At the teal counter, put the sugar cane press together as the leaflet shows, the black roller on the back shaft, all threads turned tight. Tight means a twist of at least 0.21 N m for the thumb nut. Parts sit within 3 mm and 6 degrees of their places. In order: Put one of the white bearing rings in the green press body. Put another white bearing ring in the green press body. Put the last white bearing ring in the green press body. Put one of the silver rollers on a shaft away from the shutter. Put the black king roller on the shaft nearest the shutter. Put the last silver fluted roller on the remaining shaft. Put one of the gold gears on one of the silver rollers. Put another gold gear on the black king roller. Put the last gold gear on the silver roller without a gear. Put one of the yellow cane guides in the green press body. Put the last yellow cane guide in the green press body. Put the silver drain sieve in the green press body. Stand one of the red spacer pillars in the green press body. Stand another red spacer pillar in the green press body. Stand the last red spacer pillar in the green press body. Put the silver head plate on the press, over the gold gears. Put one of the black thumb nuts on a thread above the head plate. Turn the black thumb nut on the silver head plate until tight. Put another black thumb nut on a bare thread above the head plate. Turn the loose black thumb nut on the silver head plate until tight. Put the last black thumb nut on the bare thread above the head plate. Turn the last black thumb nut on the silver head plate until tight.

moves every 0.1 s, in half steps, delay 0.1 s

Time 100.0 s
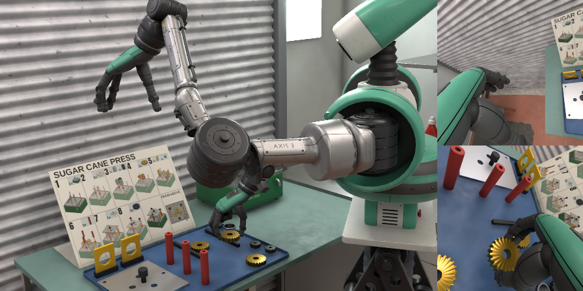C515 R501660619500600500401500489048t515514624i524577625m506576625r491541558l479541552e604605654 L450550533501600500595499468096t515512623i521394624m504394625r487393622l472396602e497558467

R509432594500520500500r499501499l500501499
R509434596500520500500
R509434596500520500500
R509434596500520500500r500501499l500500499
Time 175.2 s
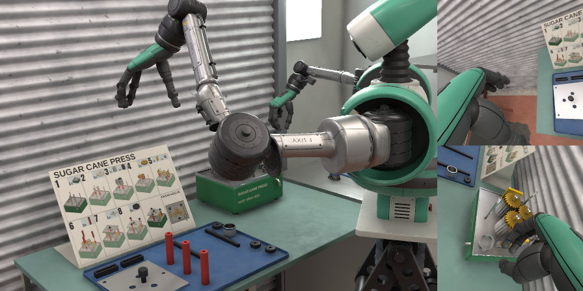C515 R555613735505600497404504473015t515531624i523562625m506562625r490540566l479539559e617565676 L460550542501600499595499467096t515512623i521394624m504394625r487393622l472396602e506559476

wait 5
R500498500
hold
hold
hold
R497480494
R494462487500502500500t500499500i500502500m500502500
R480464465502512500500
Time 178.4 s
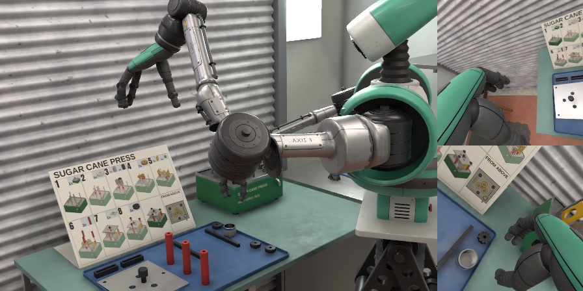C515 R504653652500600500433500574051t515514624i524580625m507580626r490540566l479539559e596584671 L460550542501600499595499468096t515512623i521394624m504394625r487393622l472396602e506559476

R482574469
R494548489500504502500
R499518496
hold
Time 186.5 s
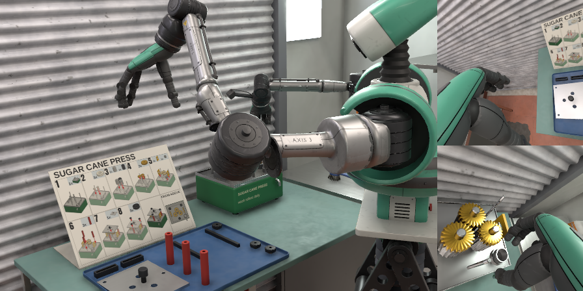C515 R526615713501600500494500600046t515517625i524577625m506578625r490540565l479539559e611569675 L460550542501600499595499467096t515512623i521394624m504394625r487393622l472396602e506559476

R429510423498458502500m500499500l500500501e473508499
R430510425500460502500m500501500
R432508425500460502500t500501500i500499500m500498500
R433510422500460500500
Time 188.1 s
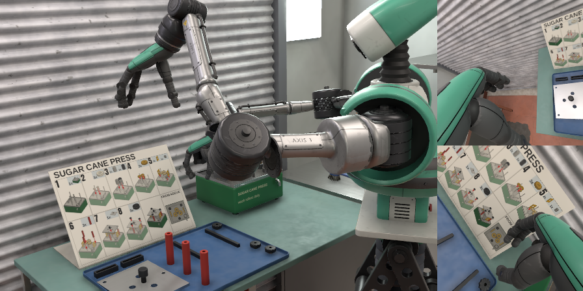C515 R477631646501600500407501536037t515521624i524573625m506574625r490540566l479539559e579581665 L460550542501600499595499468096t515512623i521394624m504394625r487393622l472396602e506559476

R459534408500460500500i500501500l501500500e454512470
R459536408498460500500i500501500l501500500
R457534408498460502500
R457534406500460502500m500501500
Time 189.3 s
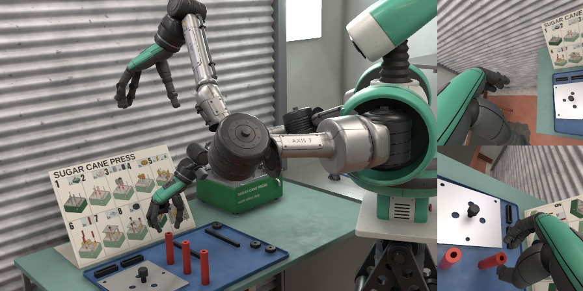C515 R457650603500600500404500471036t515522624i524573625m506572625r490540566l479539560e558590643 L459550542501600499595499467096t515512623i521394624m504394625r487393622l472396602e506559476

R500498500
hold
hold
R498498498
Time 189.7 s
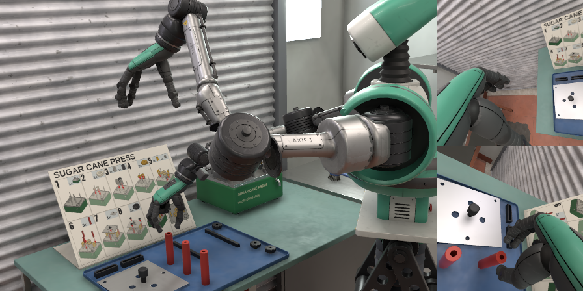C515 R457650603500600500404500472036t515521624i524573625m506572625r490540566l479539560e558590643 L460550542501600499595499467096t515512623i521394624m504394625r487393622l472396602e506559476

hold
hold
hold
R501516504e498500498
R499532504500498500500t500503500i500497500m500498500
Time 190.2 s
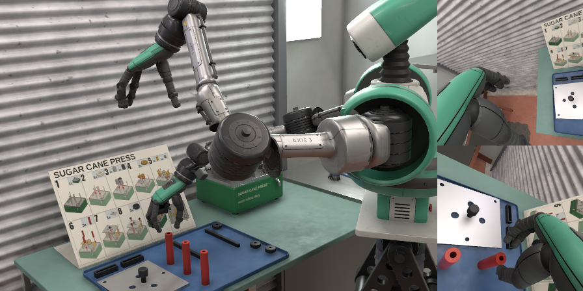C515 R457650603500600500404500472036t515521624i524573625m506572625r490540566l479539560e557590643 L460550542501600499595499468096t515512623i521394624m504394625r487393622l472396602e506559476

R499542504t500505500i500495500m500496500
R500538500i500495500
R500522500t500504500i500494500m500496500
R500508500t500504500i500494500m500496500
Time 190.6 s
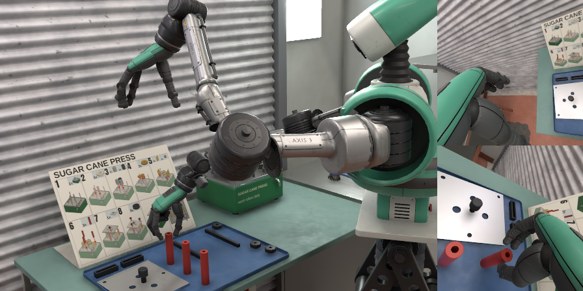C515 R457658604500600500404500471028t515526624i524568626m506569625r490540566l479539560e557592641 L459550542501600499595499468096t515512623i521394624m504394625r487393622l472396602e506559476

R500500500500500500500i500494500m500496500
Rt500504500i500494500m500496500
Rt500504500i500494500m500496500
Rt500499500i500496500m500496501
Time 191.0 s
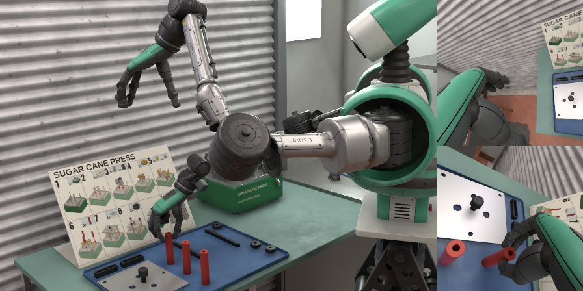C515 R457658604500600500404500471019t515529624i524561626m506564625r490540566l479539560e557592640 L460550542501600499595499467096t515512623i521394624m504394625r487393622l472396602e506559476

Ri500500499m500496500
Rm500495500
Rm500495500
Rm500495500
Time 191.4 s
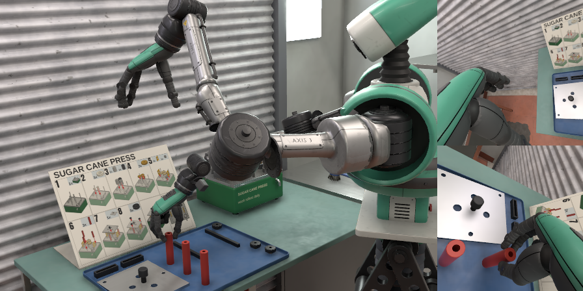C515 R457658604500600500404500471017t515528624i524560625m506560625r490540566l479539560e557592641 L460550542501600499595499468096t515512623i521394624m504394625r487393622l472396602e506559476

Rt500505499i499499500m500500499r500500499l500500499
Rt501510498i499497499m500499498r500500497l500500498
Rl501500497
R502500502i499496499m500497498r500500497
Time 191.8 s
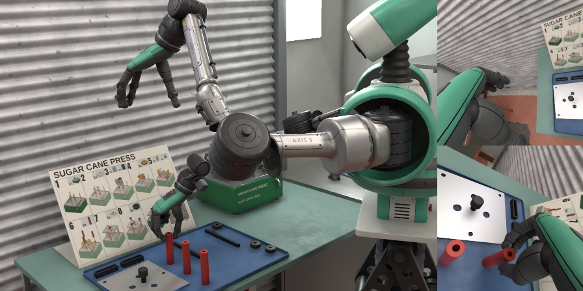C515 R457658604500600500404500471015t515530624i524561625m506558625r490540565l478539559e557592641 L460550542501600499595499468096t515512623i521394624m504394625r487393622l472396602e506559476

Rt500509498i499494499m500495498r500500497l501501497
Rt500510497i499493498r500500497
Rr500500497l501500498
Ri499494498r500500497l500500498
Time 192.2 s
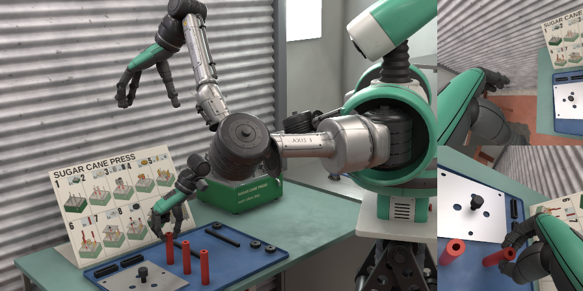C515 R457658604500600500404500471014t515530624i524560625m506558625r490540561l479540555e557592641 L460550542501600499595499467096t515512623i521394624m504394625r487393622l472396602e506559476

Rl500500498
R500486500r500501497l500500498
R500464500l500501498
R504438513500504500500
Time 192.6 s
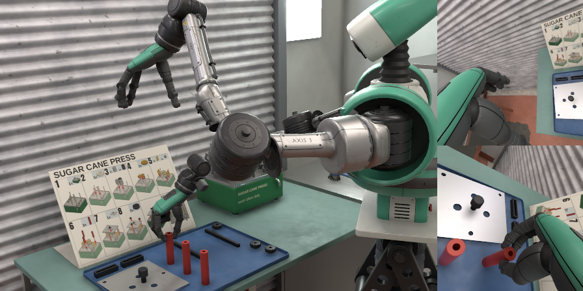C515 R457657604500600500404500471014t515530624i524560625m506558625r490540558l479540553e557591642 L459550542501600499595499467096t515512623i521394624m504394625r487393622l472396602e506559476

R511422537500508500500
R515418564500514500500t501511497r499501499l500501499e526460552
R521428586500518498500t501513497i499493498m500494498
R526436599500520498500t502515495i499492497m500494497r500501499
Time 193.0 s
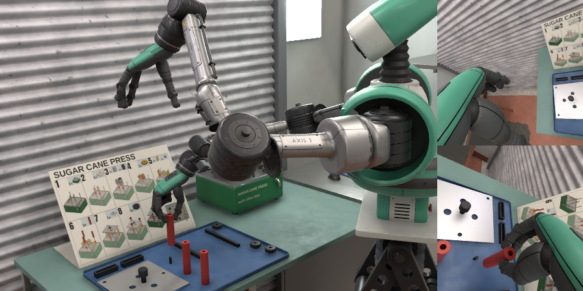C515 R459642613499600500403500478014t515530624i524560625m506558625r490541557l478541552e562584651 L459550542501600500595499467096t515512623i521394624m504394625r487393622l472396602e506559476

R526440603500522498500m500493497r500502499
R526440603500522500500t502515495
R526440601500522500500
R526440601500522500500t501512497i498493498m499494498
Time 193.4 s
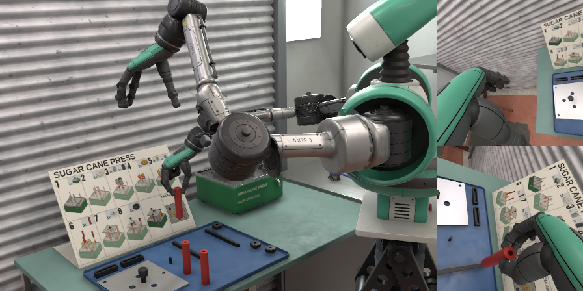C515 R464630633500600500400500493013t515531624i524560625m506558625r490543556l478542551e571580661 L459550542501600500595499467096t515512623i521394624m504394625r487393622l472396602e506559476

R526442603500522498500t501510498i498494498m499496498e534466531
R527444605500522498500
R527446605500522500500m500496498
R527450607500522500500i499494498
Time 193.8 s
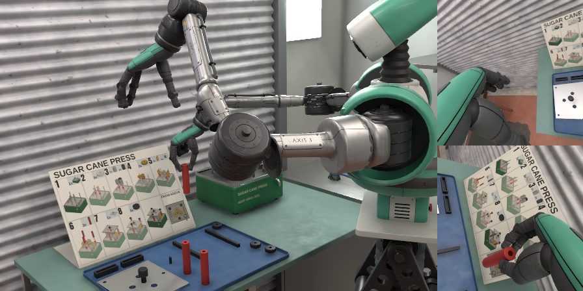C515 R469620652500600500400500506013t515530624i523560625m506557625r490543556l478542551e576575665 L460550542501600500595499467096t515512623i521394624m504394625r487393622l472396602e506558476

R527452607500522498500
R527454607500524498500
R527458609502524500500
R528460611502524500500
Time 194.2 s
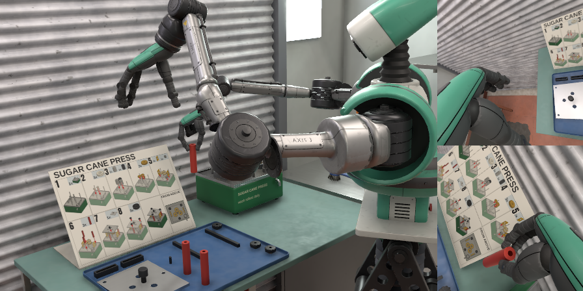C515 R475609676500600499403501524013t515530624i524560625m506558625r490543556l478542551e583571669 L460550542501600499595499468096t515512623i521394624m504394625r487393622l472396602e506559476

R528464613500524500500e509476506
R528466613500524500500
R528468613500524500500
R528468611502524500500t501512496i499493498
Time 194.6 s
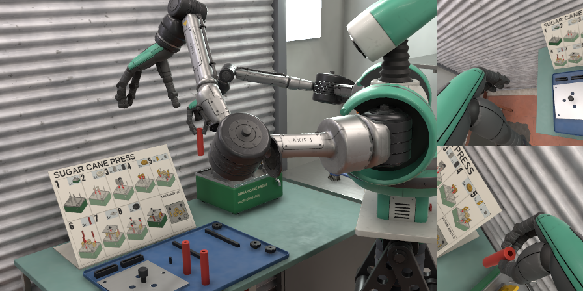C515 R481602699500600499408501540013t515530624i524560625m506558625r490543556l478542551e584566670 L460550542501600499595499468096t515512623i521394624m504394625r487393622l472396602e506559476

R528468611502524500500t501514496m500495498
R526478603502522500500t501516495i499492497m500494497
R522492590500520500500t501515495i498491497
R515502560502514500500t501516495i498490497m500492497
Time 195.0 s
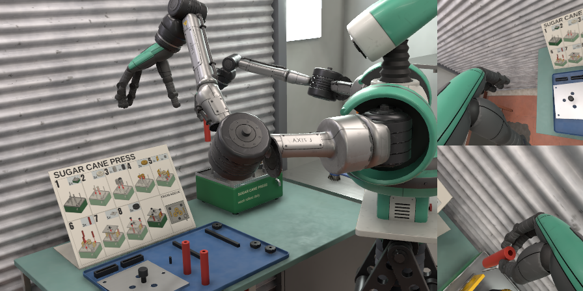C515 R486597719500600499415501553013t515531624i524560625m506558625r490543556l478542551e580564668 L460550542501600499595499468096t515512623i521394624m504394625r487393622l472396602e506559476

R505504530
hold
Rt500511497i499493498m500495498
hold
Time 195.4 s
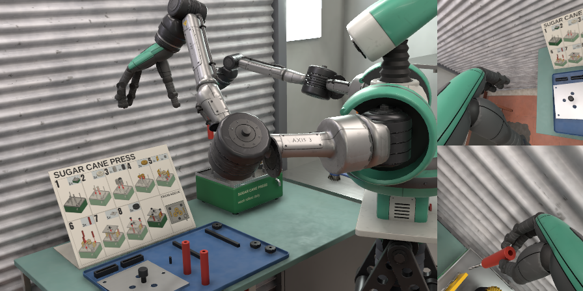C515 R488597727500600499418501558013t515531624i524560625m506558625r490543556l478542551e575562666 L459550542501600499595499467096t515512623i521394624m504394625r487393622l472396602e506559476

R502500500
R504506499503502504500t501511497
R506514497505502505500
R504516497
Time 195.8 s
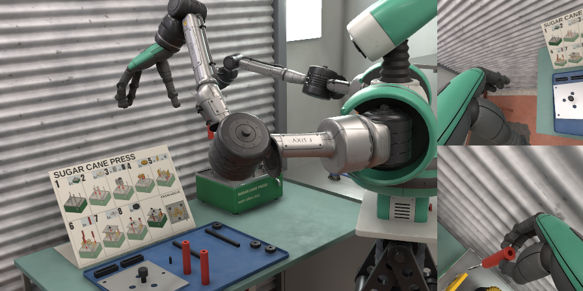C515 R488598727499600501419499559013t515531624i524560625m506558625r490543556l478542551e579564668 L459550542501600499595499467096t515512623i521394624m504394625r487393622l472396602e506559476

R502510500500500502500
R500506502
R500506502
R498506502
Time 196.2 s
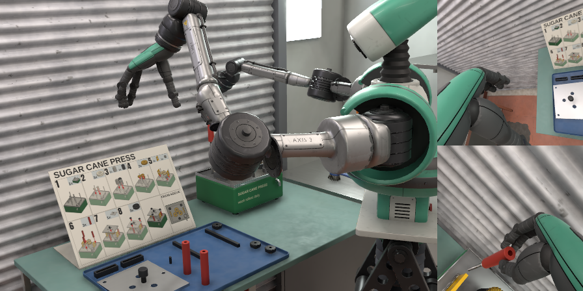C515 R488600727498600502419497559013t515531624i524560625m506558625r490543556l478542551e580565668 L460550542501600499595499467096t515512623i521394624m504394625r487393622l472396602e506559476

R500504502
R500504500
R502504498
R500504498
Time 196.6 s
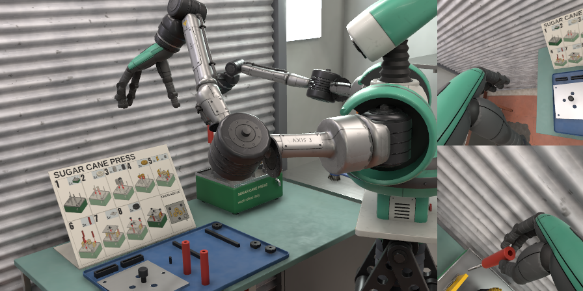C515 R488602727498600502419497559013t515531624i524560625m506558625r490543556l478542551e580565668 L460550542501600499595499467096t515512623i521394624m504394625r487393622l472396602e506559476

hold
R500500500
hold
hold
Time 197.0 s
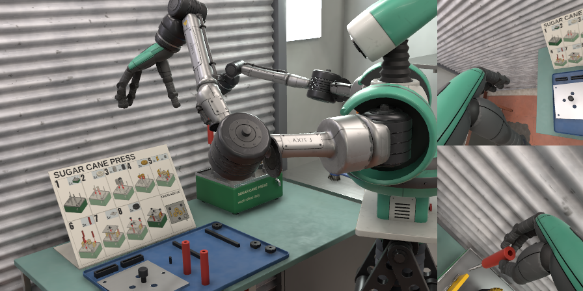C515 R488602727498600502419497559013t515531624i524560625m506558625r490543556l478542551e580566668 L459550542501600499595499467096t515512623i521394624m504394625r487393622l472396602e506559476

R500518500
R500540500
R500564500498500500500
R500578502
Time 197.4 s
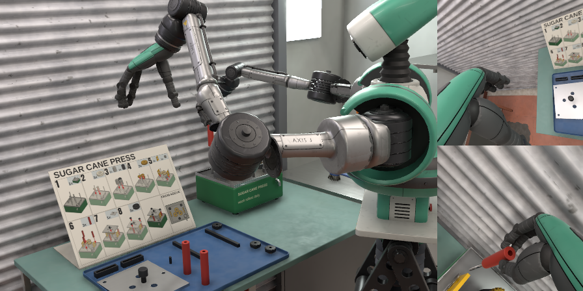C515 R488607727498600502419497559013t515531624i524560625m506558625r490543556l478542551e580568668 L460550542501600499595499467096t515512623i521394624m504394625r487393622l472396602e506559476

R500586502e501528496
R500584500e497524496
R500568500t502512497i498492497
R500552500t502511497
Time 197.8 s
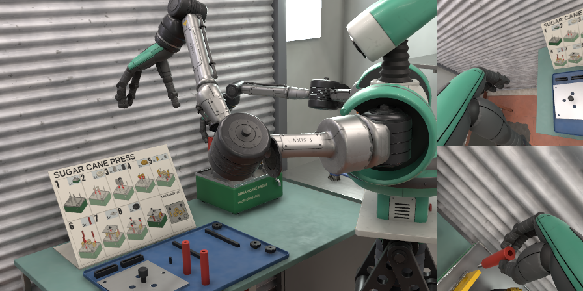C515 R488624727498600501419498559013t515531624i524560625m506558625r490543556l478542551e579574667 L459550542501600499595499468096t515512623i521394624m504394625r487393622l472396602e506559476

R500536500
R502526500
R502516500
R500506500
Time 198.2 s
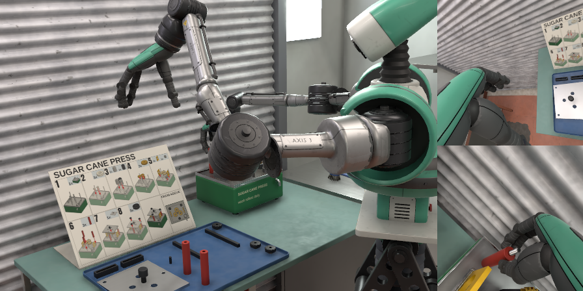C515 R488632727498600501419498559013t516530624i524559625m506557625r490543556l478542551e579576666 L459550542501600499595499467096t515512623i521394624m504394625r487393622l472396602e506559476

hold
Rt501514496i498492497
Rt501512497
R500500500498500500500t501506499i499496499m500498499
Rt501500500i501500500m500499500
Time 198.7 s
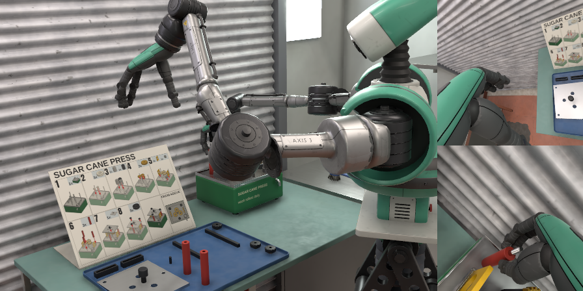C515 R488632727498600501419498559013t515530624i524559625m506557625r490543556l478542551e578576666 L460550542501600499595499467096t515512623i521394624m504394625r487393622l472396602e506559476

R500498500t500499500i500501500m500501500
Rt500499500i500502500m500502500
R500486500t500498500i500502500m500503500
R500466498t500497500i500503500m500503500
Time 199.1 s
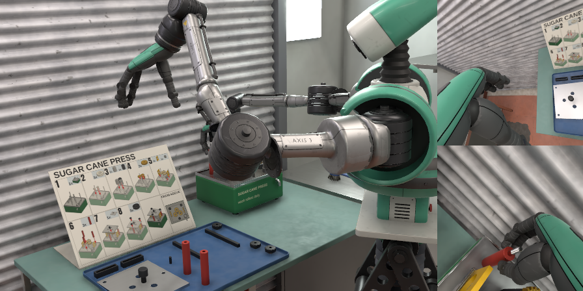C515 R488632727498600500419498559017t516528625i524561625m506558625r490543556l478542551e578576666 L460550542501600499595499467096t515512623i521394624m504394625r487393622l472396602e506559476

R495446483500496500500t500494500i500507500m500510500r500498504l501498502
R488438453500492500500t499497500r500499504l501498503
R476450425500486500500i500504500m500506500r500498507l500498505
R471476404502482500500i500502500m500502500l500499504
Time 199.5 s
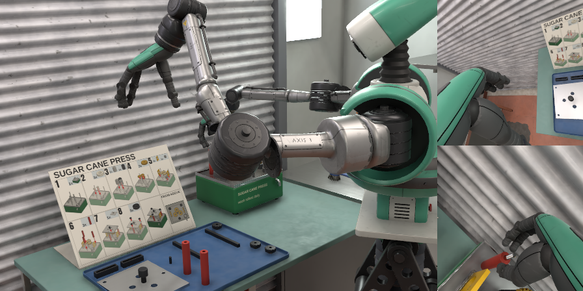C515 R486621722497600500417498556030t515524625i524568625m506568625r490542559l479540554e583573669 L460550542501600499595499468096t515512623i521394624m504394625r487393622l472396602e506559476

R467498392500478500500m500501500r500500504
R464506389500478498500r500500502l501500502e504506499
R464508389498478498500r500500502e495502497
R464508389498478498500l500500502e489504494
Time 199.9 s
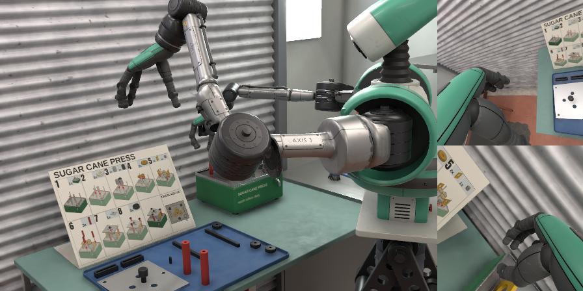C515 R480620703498600501411498545030t515524625i524569625m506569625r490541564l479539557e585574669 L460550542501600499595499467096t515512623i521394624m504394625r487393622l472396602e506559476

R468510388500478500500i499501500r500500502l500500502e487506494
R472510387500478500500
R474512387500478500500t500499500i500501500m500501500
R476516388498478498500r500499500
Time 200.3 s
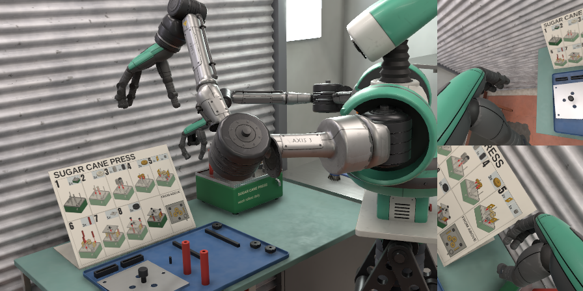C515 R473622677498600500404498529031t515524625i523570625m506570625r490541566l479539559e581576668 L460550542501600499595499467096t515512623i521394624m504394625r487393622l472396602e506559476

R480518386498478498500
R484520387500478500500
R488524386500478500500e477510486
R490526386500478500500e477510484
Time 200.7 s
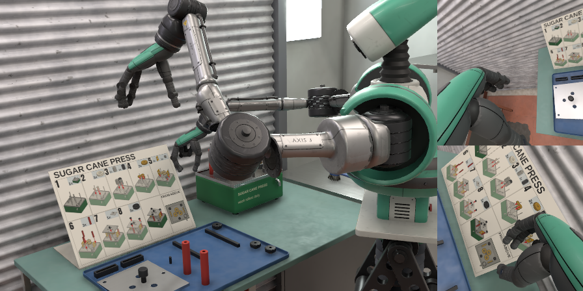C515 R469627654499600500401499514032t515523625i524570625m506571625r490540566l479539560e577579665 L459550542501600499595499467096t515512623i521394624m504394625r487393622l472396602e506559476

R493528390500480500500t500499500i500501500m500501500e474510482
R498532389500480498500e474518478
R500532388500480498500e473520476
R502534388500478500500e473522474
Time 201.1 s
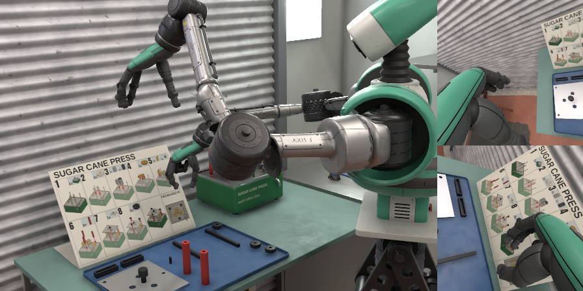C515 R468633632499600500400499499034t515523625i524571626m506571625r490540566l479539560e572581660 L460550542501600499595499467096t515512623i521394624m504394625r487393622l472396602e506559476

R505538389500478500500e473522472
R505538391500480500500e472524468
R505536389500480500500t500499500i500501500m500501500e469522465
R505536389500480500500e467520461
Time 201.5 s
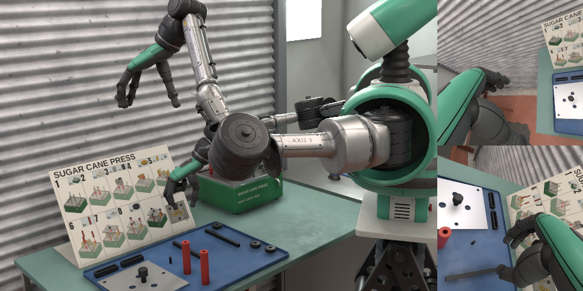C515 R469640609500600500401500484034t515522625i524571626m506571625r490540566l479539560e566586654 L460550542501600499595499468096t515512623i521394624m504394625r487393622l472396602e506559476

R505538400500482500500
R504544418500484500500
R502538445500490500500
R502522475
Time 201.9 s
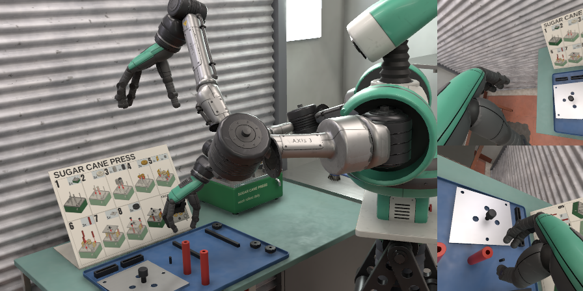C515 R470649590500600501404500472036t515522625i524572626m506572625r490540566l479539560e560590646 L459550542501600499595499467096t515512623i521394624m504394625r487393622l472396602e506559476

R501504496
hold
hold
R502514500498498500500
